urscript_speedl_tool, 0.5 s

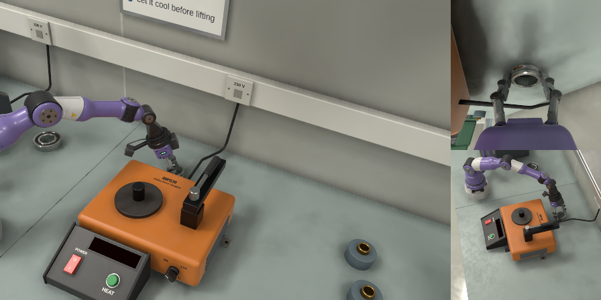R -55 759 842, 37 92 6, -17 0 99, 52. Camera 777, 8 62 78, 99 -12 0

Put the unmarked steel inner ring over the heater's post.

speedl(in_tool([-0.019, -0.008, -0.062, -0.15, 0.05, 0.02]), a=5)
rq_move(132)
